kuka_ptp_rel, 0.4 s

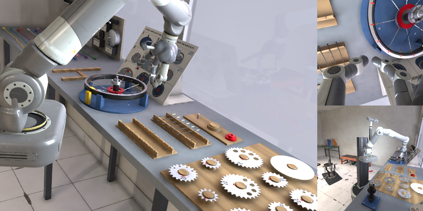R joints -3 34 48 89 -38 80 -73, 484 385 138, -14 13 -98, -21 97 16, 6, tips 0 -16 176, 30 124 157, 0 13 179, -30 123 159. Torso joints 679. Base. Camera 232 -864 552, 21 90 -38, 98 -16 15

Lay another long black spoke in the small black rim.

PTP_REL {A1 10.28, A2 -1.12, A3 -0.59, A4 2.95, A5 -0.64, A6 -1.76, A7 -14.35}
SET_ring({ring_x 0.0, ring_y 0.9, ring_z -0.7})
